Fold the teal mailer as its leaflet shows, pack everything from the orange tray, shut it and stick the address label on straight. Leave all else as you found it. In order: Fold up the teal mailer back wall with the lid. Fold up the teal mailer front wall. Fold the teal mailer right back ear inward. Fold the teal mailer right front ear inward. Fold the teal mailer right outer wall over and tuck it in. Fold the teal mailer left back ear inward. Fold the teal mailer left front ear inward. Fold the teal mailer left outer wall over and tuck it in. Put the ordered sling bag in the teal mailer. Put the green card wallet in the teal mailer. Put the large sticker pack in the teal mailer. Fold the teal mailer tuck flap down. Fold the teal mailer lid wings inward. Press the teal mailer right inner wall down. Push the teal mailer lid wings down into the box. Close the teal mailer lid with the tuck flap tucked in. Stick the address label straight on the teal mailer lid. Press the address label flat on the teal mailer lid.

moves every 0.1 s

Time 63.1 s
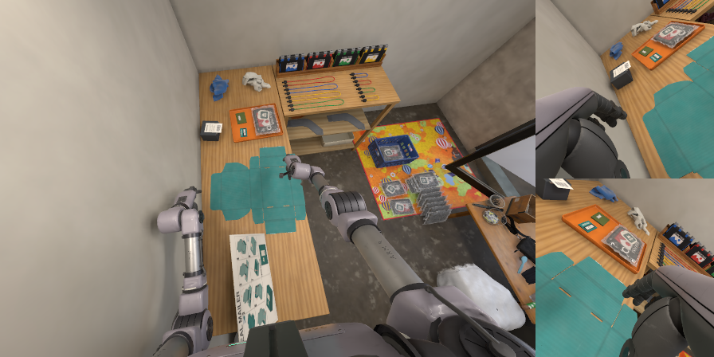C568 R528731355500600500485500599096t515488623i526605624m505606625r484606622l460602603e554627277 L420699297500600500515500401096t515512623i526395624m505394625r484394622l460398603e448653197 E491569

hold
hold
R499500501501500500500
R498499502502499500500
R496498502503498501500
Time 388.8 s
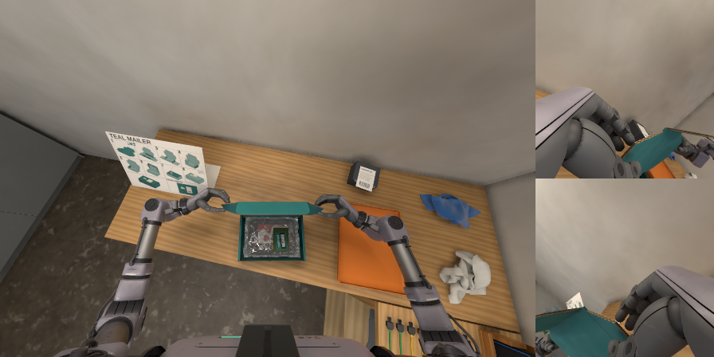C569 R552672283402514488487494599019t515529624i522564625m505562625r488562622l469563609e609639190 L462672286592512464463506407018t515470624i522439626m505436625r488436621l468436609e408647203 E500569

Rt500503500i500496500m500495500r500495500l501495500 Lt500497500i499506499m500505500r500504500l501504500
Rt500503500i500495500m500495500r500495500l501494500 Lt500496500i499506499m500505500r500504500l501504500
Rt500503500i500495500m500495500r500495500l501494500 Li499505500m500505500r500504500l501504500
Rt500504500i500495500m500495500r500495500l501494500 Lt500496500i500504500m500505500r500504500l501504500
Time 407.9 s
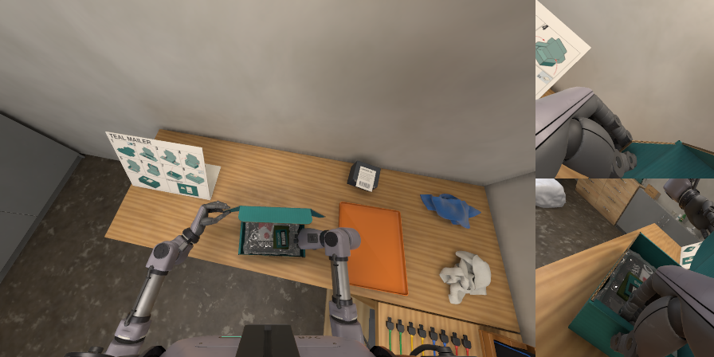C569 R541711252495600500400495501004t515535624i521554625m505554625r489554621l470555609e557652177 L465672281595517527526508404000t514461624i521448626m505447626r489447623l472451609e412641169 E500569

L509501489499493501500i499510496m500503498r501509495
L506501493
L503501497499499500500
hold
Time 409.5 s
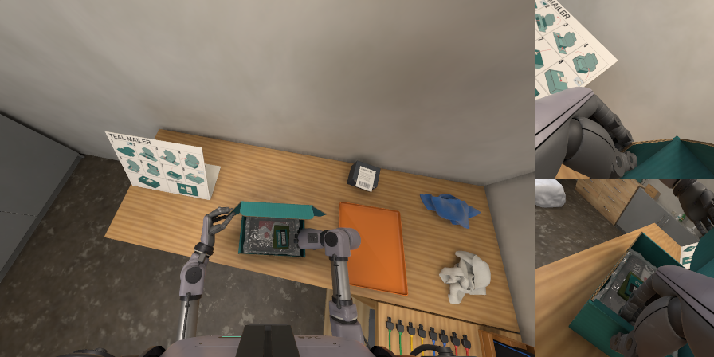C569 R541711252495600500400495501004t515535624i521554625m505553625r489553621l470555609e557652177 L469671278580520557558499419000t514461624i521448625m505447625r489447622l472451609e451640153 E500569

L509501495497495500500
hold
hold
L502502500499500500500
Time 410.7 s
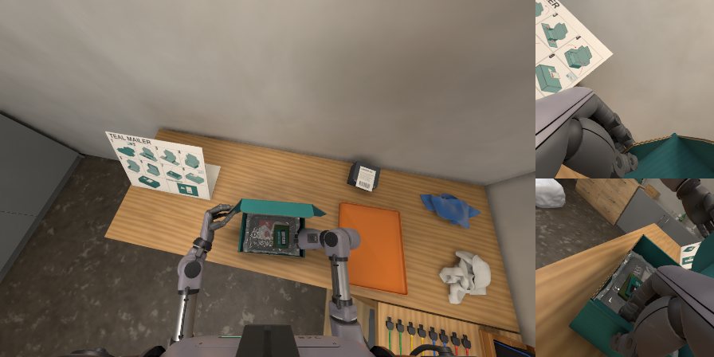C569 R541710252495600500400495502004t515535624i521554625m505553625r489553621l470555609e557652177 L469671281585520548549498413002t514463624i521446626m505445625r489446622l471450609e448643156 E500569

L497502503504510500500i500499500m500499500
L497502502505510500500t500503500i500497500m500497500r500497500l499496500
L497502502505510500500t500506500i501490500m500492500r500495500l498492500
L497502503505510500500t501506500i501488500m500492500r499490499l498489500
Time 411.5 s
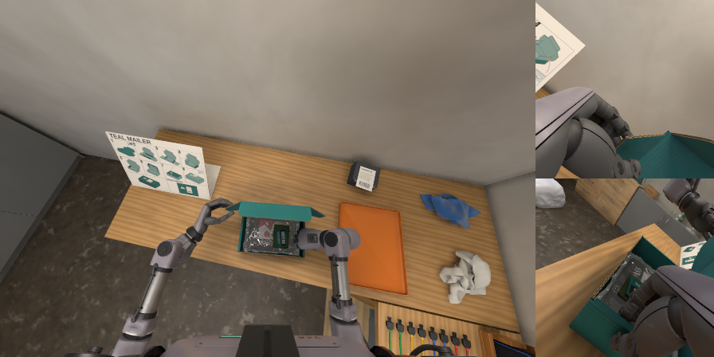C569 R541710252495600500400495501004t515535624i521554625m505554625r489553621l470556609e557652177 L467672282596515522521512403018t515470624i522436625m505437625r488436621l468436609e415643171 E500569

L494500504501511500500l500499500
L491500503500510500500
L488500500500509500500
L484500497500506500500
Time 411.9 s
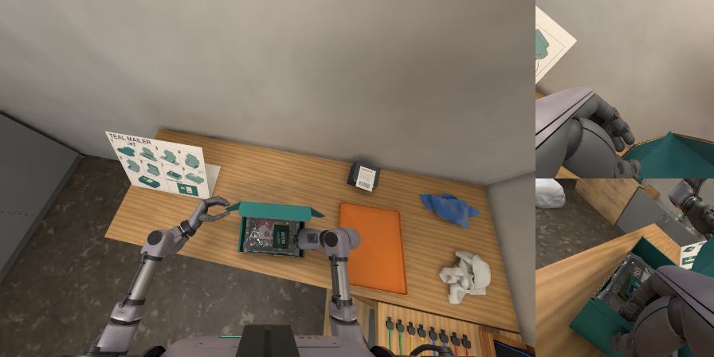C569 R541710252495600500400495502004t515535624i521554625m505554625r489554621l470556609e557652177 L463672282598515509507513401018t515470624i522437625m505437625r488436621l468435609e406642178 E500569

L481501495499504499500
L484503498497506497500
L491505503495510495500
L495507508494513493500
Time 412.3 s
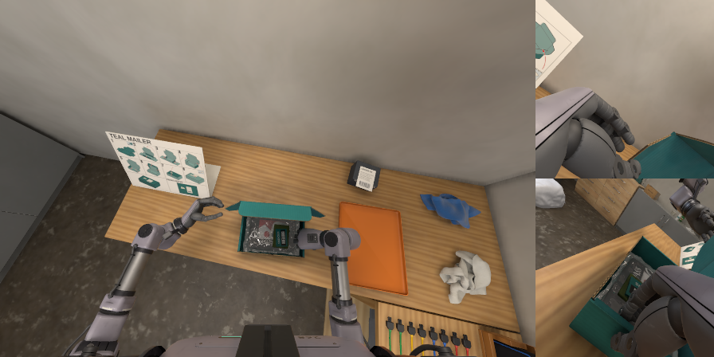C569 R541710252495600500400495502004t515535624i521554625m505554625r489554621l470556609e557652177 L457674282599510497496507400018t515470624i522437625m505437625r488436621l468435609e400640184 E500569

L496509509493514493500
L497508508494511494500
L499506505495508495500
L499503503497505497500
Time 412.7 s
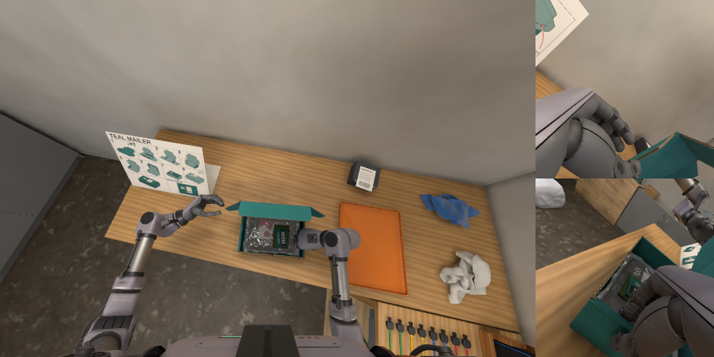C569 R541710252495600500400495502004t515535624i521555625m505554625r489554621l470556609e557652177 L456676284598500481481500402018t515470624i522437625m505437625r488436621l468435609e404644195 E500569

hold
hold
hold
R500501500500499500500 L499501495502499501500t500498500i500502500m500501500r500501500l500502500
R500501500500498500500 L498501491503498500500t500495500i500505500m500505500r500505500l501505500
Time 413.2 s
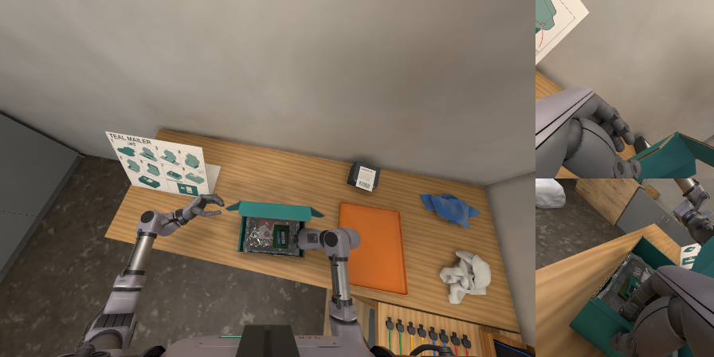C569 R541711252495600500400495501004t515536624i521555625m505554625r489554621l470556609e557652177 L456676284598500481481501402017t515469624i522437625m505437625r488436621l468436609e404644195 E500569

R500500500500497500500 L498501489504498500500i499505500l501505500
R500500500500497500500 L498501490504498500500t500495500i499506500m500505500r500505500l501505500
R500501500500497500500t502525490i499486494m500490495l500501500 L497501490504497500500t500496500i499506500m500505500r500505500l501506500
R500501500500497500500 L497501490504497500500t500496500i499506500m500505500r500505500l501506500
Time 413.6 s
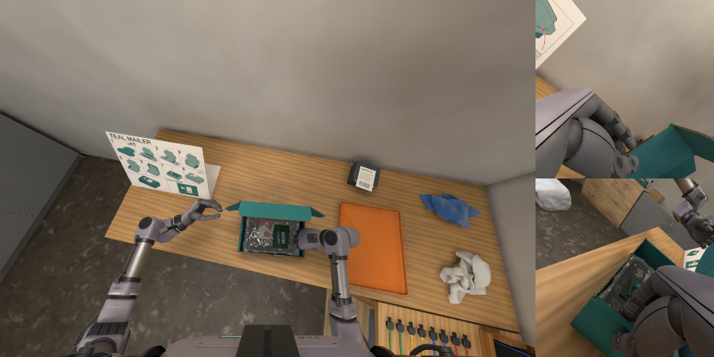C569 R541711252495600500400495497004t515536624i521555625m505554625r489553621l470556609e557653178 L455677279599501485485506401005t515463624i521444626m505443625r488442622l470443610e402643191 E500569

Lt500495500i500505500m500505500r500505500l501505500
L500500498t500495500m500505500r500505500
Lt500499500i500503499m500501500
Lt501491497i500506498m500503499
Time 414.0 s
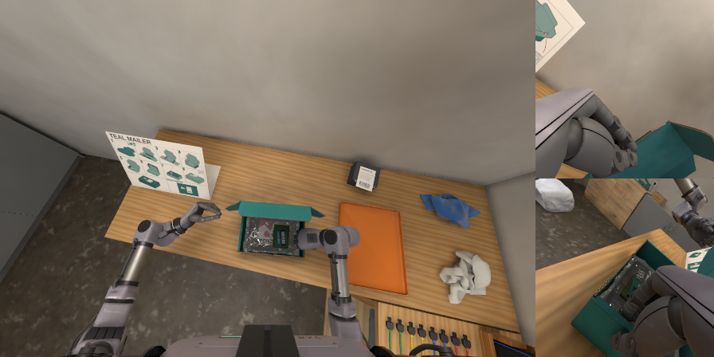C569 R541711252495600500400495495004t516536624i521555625m505553625r489553621l470557609e557653178 L454677278599502486486509401000t515460625i521448626m505449625r489449622l471448610e401642190 E500569

Lt502483493i499510496m500505498
Rt501520493i499489496m500493497r500499500 Lt502482493i499510496m500505498
Rt500507498i500496499m500498499r500499500 Lt501492497i500506497m500502499
Rt500499500i500501500m500501500r500501500 Lt501498499i500502499m500500499
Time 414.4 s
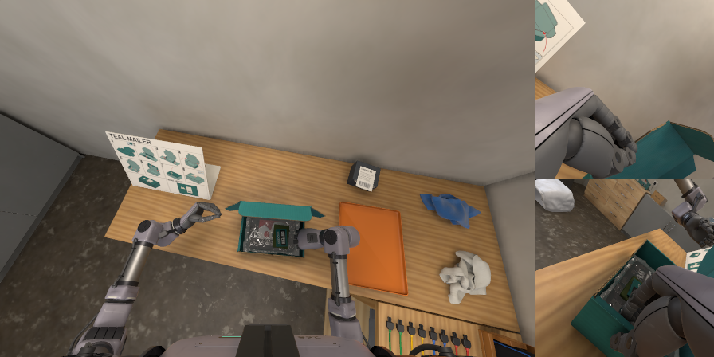C569 R541710252495600500400495495005t516535624i521556626m505554625r489553621l470557609e557653178 L454677278599502486486508401000t515457624i521449626m505450625r489449622l471448610e401642190 E500569

Rl500501500 Lm500500499
Ri500501500m500501500r500501500l500502500 Lm500501500
Rt500499500r500502500 Lt500497499m500501500
R500500500t500497500i500503500m500503500r500503500l499503500
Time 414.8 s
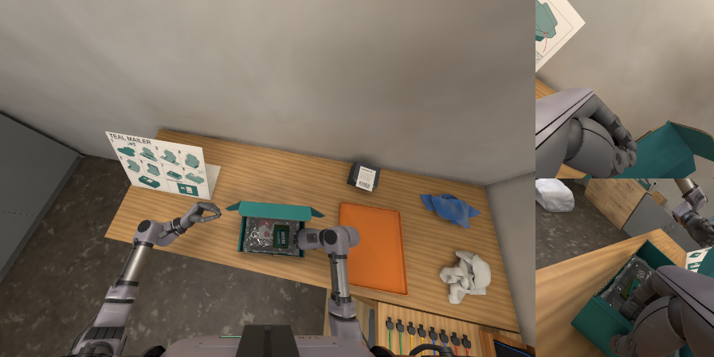C569 R541711252495600500400495495008t516533624i521557626m505556626r489554621l469559609e557653178 L454677278599501486486508401000t515458624i521448626m505450625r489449622l471448610e401642190 E500569

Rt500494499i501507499m500509499r499508500l499507500
Rt500494500i501508500m500510500r499509501l498508501
Rt499497500m500506500r499508501l499505501
Ri500502500
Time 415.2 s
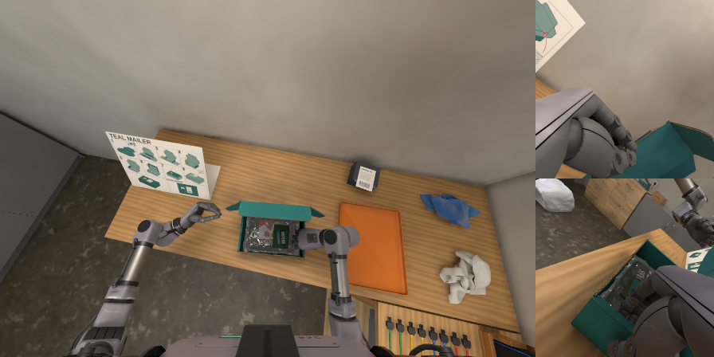C569 R541711252495600500400495495023t515527624i522565626m505565625r488564621l468567609e557653178 L454677278599502486486508401000t515458624i521448626m505450625r489449622l471448610e401642190 E500569

Rt500501500
Rt500501500
hold
R500498500
R500490500
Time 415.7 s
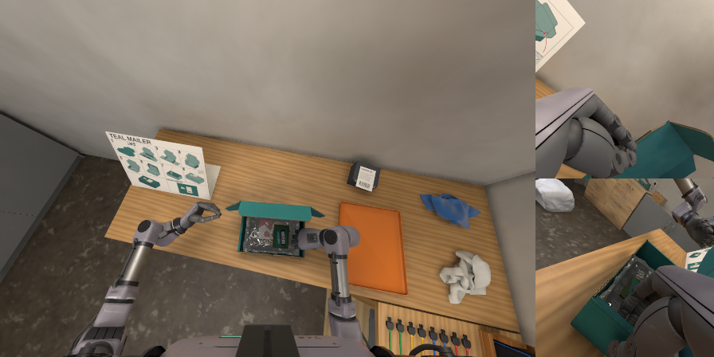C569 R541710252495600500400495495022t515528624i522565625m505565625r488566622l468567610e557653178 L454677278599502486486508401000t515458624i521448626m505450625r489449622l471448610e401642190 E500569

R500481499
R501478497498502502500
R504478494495504504500
R508483491492507507500
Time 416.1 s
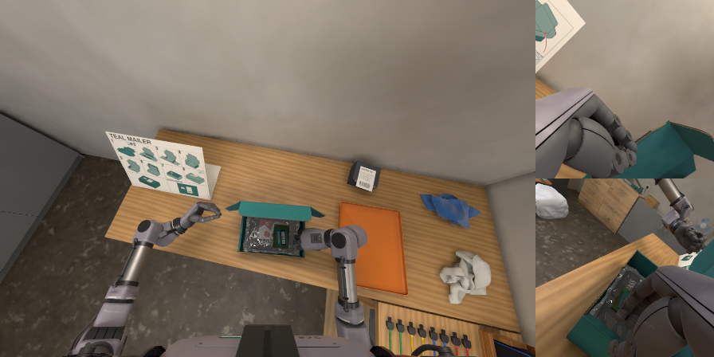C569 R542700250491599495400491500022t515528624i522565625m505565625r488566622l468567610e560652177 L454677278599502486486508401000t515458624i521448626m505450625r489449622l471448610e401642190 E500569

R510486489490510510500
R512488490488511511500
R513489493488511512500
R514490497488511512500
